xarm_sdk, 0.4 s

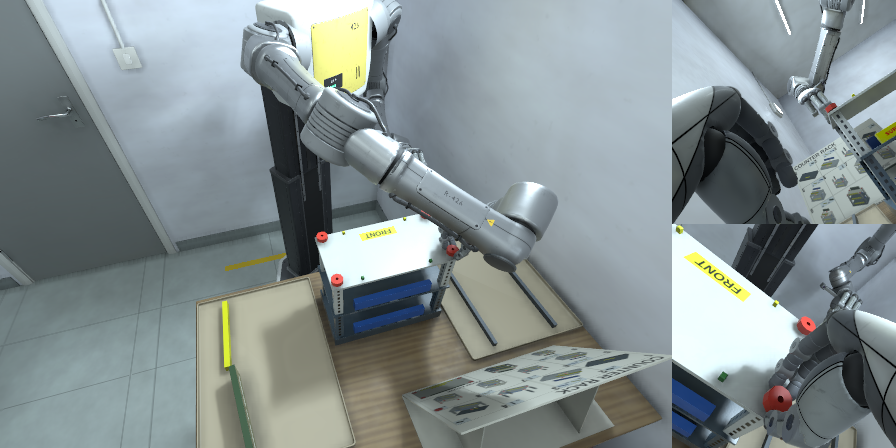R 648 -193 275, 0 -1 -100, -88 47 -1, 18, tips 16 33 133, 26 68 135, 7 66 135, -11 47 60. L 370 81 163, 74 -52 -42, -34 24 -91, 19, tips 12 -8 134, 22 -42 120, 5 -43 116, -11 -41 115. Base. Camera 825 -733 871, -50 50 -71, 72 70 -2
right.set_servo_cartesian([648.0, -192.8, 274.8, -179.6, -0.5, -117.9])
right.set_gripper_position(146)
right.move_thumb(15.7, 33.0, 133.4)
right.move_index(25.6, 67.9, 135.2)
right.move_middle(6.8, 66.0, 135.0)
right.move_ring(-10.7, 46.6, 60.3)
left.set_servo_cartesian([369.6, 81.1, 162.7, -114.8, 0.1, -125.0])
left.set_gripper_position(152)
left.move_thumb(11.6, -7.9, 133.6)
left.move_index(21.7, -41.9, 119.7)
left.move_middle(5.4, -43.4, 116.2)
left.move_ring(-11.0, -41.1, 115.2)
base.move(0.0, 0.0, 0.0)

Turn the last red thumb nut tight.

right.set_servo_cartesian([647.9, -194.5, 274.6, -179.6, -0.1, -167.1])
right.set_gripper_position(19)
right.move_thumb(15.7, 53.0, 127.4)
right.move_index(23.9, 55.8, 132.2)
right.move_middle(6.0, 57.0, 132.0)
right.move_ring(-10.6, 47.0, 60.2)
left.set_servo_cartesian([369.4, 80.9, 162.7, -114.7, 0.2, -124.9])
left.move_thumb(11.3, -7.8, 133.5)
left.move_index(21.5, -41.6, 119.9)
left.move_middle(5.4, -43.3, 116.1)
left.move_ring(-11.0, -41.0, 115.2)
base.move(0.0, -0.1, 0.0)
